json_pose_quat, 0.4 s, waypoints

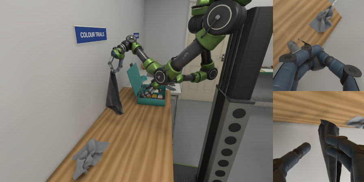R 439 -103 1059, 74 35 -58, -43 90 0, 27, tips 0 -23 145, 12 21 146, -12 21 146. L 609 42 1267, 10 52 -85, 77 49 40, 0, tips 0 6 145, 12 -3 147, -12 -4 148. Base. Camera 290 879 1494, 19 -90 -38, -98 -20 0
{"right": {"position": [0.439, -0.103, 1.059], "rotation": [0.449, -0.194, 0.866, 0.102], "gripper": 0.027, "thumb": [0.000, -0.023, 0.145], "index": [0.012, 0.021, 0.146], "middle": [-0.012, 0.021, 0.146]}, "left": {"position": [0.609, 0.042, 1.267], "rotation": [0.073, -0.427, -0.861, -0.267], "gripper": 0.000, "thumb": [0.000, 0.006, 0.145], "index": [0.012, -0.003, 0.147], "middle": [-0.012, -0.004, 0.148]}, "base": [0.000, 0.000, 0.000]}

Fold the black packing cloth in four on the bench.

{"right": {"position": [0.440, -0.105, 1.061], "rotation": [0.449, -0.212, 0.860, 0.112], "thumb": [0.000, -0.023, 0.146], "index": [0.012, 0.021, 0.147]}, "left": {"position": [0.610, 0.046, 1.269], "rotation": [0.222, -0.437, -0.821, -0.293], "thumb": [0.000, -0.016, 0.133], "index": [0.012, 0.014, 0.138], "middle": [-0.012, 0.017, 0.137]}}
